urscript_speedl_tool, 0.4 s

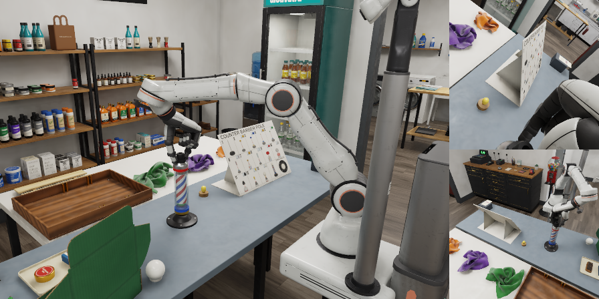R -158 442 1241, -2 100 1, 66 0 75, 19, tips 23 38 176, 22 93 177, 9 64 89, -14 61 80, -31 59 72. Base. Camera 714, 0 32 95, 100 -1 0

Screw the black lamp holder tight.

speedl(in_tool([-0.002, -0.001, 0.001, 0.00, 0.00, 0.56]), a=5)
rq_move(247)
set_thumb([0.000, 0.000, 0.000])
set_index([0.000, 0.000, 0.000])
set_middle([0.000, 0.000, 0.000])
set_ring([0.000, 0.000, 0.000])
set_little([0.000, 0.000, 0.000])
set_base([0.000, 0.000, 0.000])
